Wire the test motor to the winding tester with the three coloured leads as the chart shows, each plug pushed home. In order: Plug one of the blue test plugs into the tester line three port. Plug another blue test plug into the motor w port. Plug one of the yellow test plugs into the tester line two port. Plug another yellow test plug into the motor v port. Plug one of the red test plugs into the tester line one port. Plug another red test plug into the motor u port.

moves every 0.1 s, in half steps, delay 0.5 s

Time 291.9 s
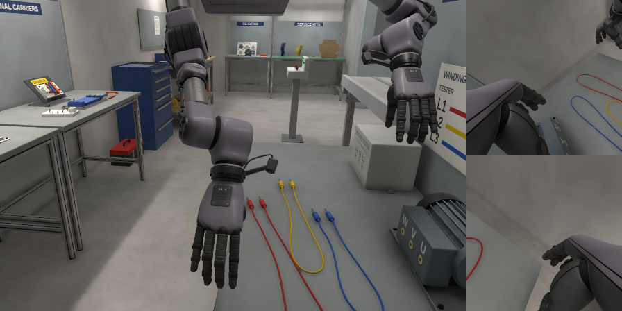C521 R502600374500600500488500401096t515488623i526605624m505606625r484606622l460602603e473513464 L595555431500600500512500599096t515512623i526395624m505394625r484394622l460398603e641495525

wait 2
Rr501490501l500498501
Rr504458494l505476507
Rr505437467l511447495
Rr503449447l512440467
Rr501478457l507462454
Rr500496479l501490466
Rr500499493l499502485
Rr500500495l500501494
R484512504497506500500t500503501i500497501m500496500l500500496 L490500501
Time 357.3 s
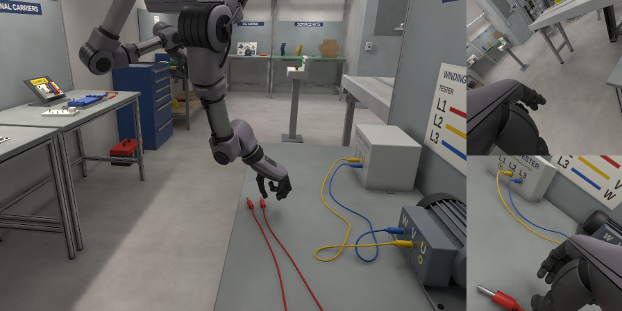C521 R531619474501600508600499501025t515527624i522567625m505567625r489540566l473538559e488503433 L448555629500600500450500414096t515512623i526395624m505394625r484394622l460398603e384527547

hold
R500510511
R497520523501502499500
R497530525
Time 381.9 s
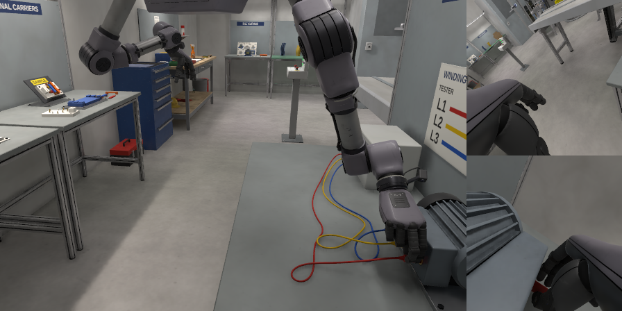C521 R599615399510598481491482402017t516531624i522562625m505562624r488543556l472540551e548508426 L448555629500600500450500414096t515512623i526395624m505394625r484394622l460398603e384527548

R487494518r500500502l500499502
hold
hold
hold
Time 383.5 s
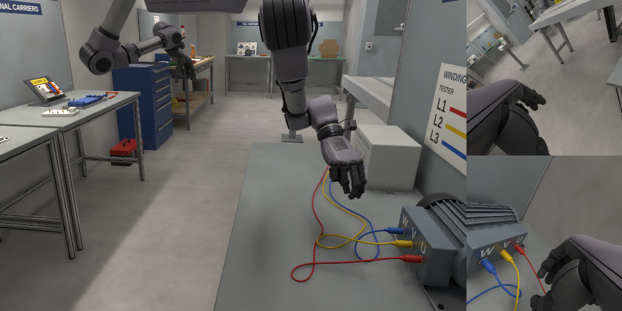C521 R575595433513598483517481403025t515526624i522567625m505566625r489540566l473538559e527500418 L448555629500600500450500414096t515512623i526395624m505394625r484394622l460398603e384528547

hold
hold
hold
hold
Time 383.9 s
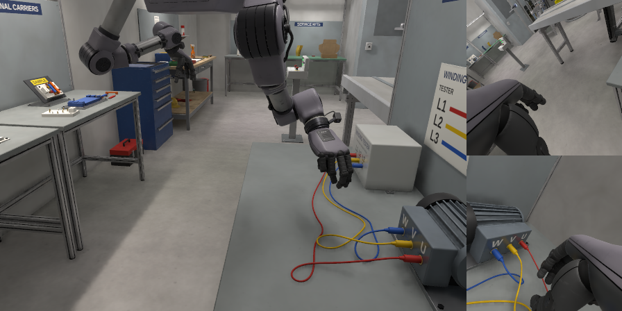C521 R570593443515598485524481405025t515526624i522567625m505566625r489540566l473538559e515504422 L448555629500600500450500414096t515512623i526395624m505394625r484394622l460398603e384527547

hold
hold
hold
hold
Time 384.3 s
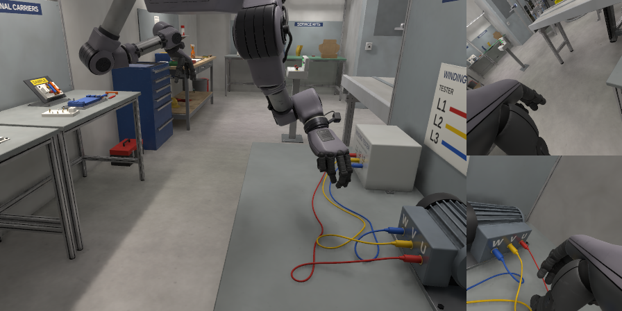C521 R570593443515598485524482405025t515526624i522567625m505566625r489540566l473538559e515505423 L448555629500600500450500414096t515512623i526395624m505394625r484394622l460398603e384527548

hold
hold
hold
hold
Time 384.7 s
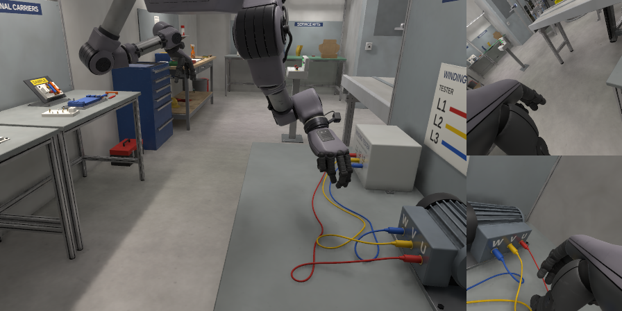C521 R570593443515598485524482405025t515526624i522567625m505566625r489540566l473538559e515505423 L448555629500600500450500414096t515512623i526395624m505394625r484394622l460398603e384527548

done
